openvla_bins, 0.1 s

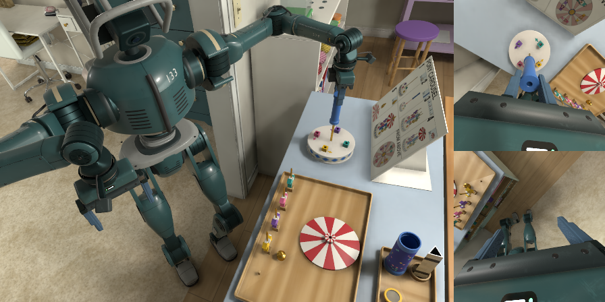R -225 131 700, 11 69 72, -84 45 -30, 110. L 380 -181 1085, 11 69 72, -4 72 -69, 33. Base. Camera 940, -11 -69 -72

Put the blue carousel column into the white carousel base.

128 128 128 128 128 128 255 130 138 139 128 128 128 0 128 128 128
